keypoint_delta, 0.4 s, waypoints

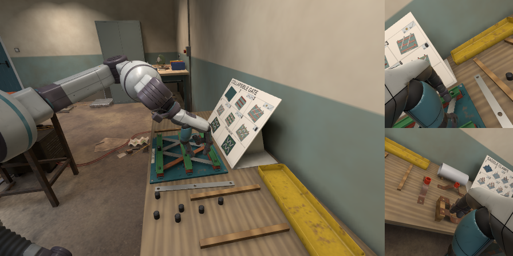R -190 252 57, 0 100 0, 99 0 -17, 119, tips 21 -14 152, 30 130 154, 6 130 155. L 14 349 524, 7 100 1, -98 7 -17, 14, tips 21 -34 153, 23 -82 155, 9 -54 92. Camera 424, -1 43 90, 100 2 0

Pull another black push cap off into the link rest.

R500500500500500500500501500 L541506632496501499505500501t500501500i500500500m500500501
